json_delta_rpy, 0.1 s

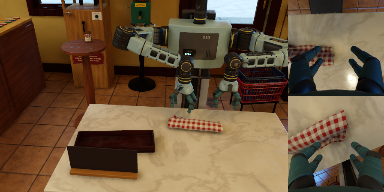R 349 -61 931, 1 0 -100, -44 -90 0, 73, tips 19 -45 131, 19 44 131, -19 45 131, -19 -45 131. L 337 142 950, 3 -1 -100, -1 100 -1, 70, tips 19 43 131, 19 -43 131, -19 -43 131, -19 43 131. Base. Camera 1441 -95 1606, -86 -12 -50, -14 99 0

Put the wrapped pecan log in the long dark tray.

{"right": {"position": {"x": 8.6, "y": 10.1, "z": -0.3}, "rotation": {"roll": -0.1, "pitch": 0.3, "yaw": -8.6}, "grip": 0.66}, "left": {"position": {"x": 5.1, "y": 17.5, "z": 11.1}, "rotation": {"roll": -0.1, "pitch": 0.7, "yaw": 0.0}}}
